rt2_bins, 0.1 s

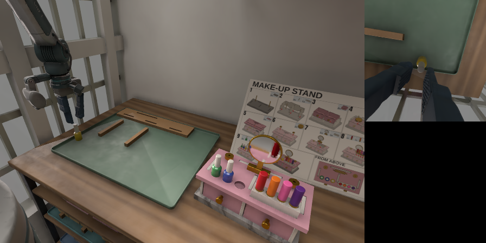R 470 319 101, 0 0 -100, -100 6 0, 24. Base. Camera 111 -376 483, 75 44 -49, 52 -85 4

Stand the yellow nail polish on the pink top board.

0 128 128 127 128 128 128 188 128 128 128
